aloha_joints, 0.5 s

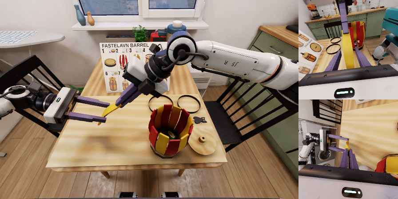R joints 85 26 -79 107 -83 58 77, 402 101 232, -1 67 -74, 2 -74 -67, 5. L joints 53 76 -70 105 -30 57 -92, 402 174 174, 3 -93 -37, -100 -3 0, 58. Torso joints 322. Base. Head 0 49. Camera 148 0 538, 66 0 -75, 0 -100 0
[0.926, 1.321, -1.227, 1.826, -0.526, 0.990, -1.613, 0.45, 1.481, 0.457, -1.382, 1.867, -1.453, 1.016, 1.338, 0.04, 0.322, 0.000, 0.000, 0.000, -0.002, 0.850]

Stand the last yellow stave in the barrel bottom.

[0.979, 1.363, -1.203, 1.811, -0.587, 1.099, -1.568, 0.14, 1.556, 0.418, -1.414, 1.848, -1.440, 1.131, 1.387, 0.00, 0.322, 0.000, 0.000, 0.000, -0.005, 0.850]
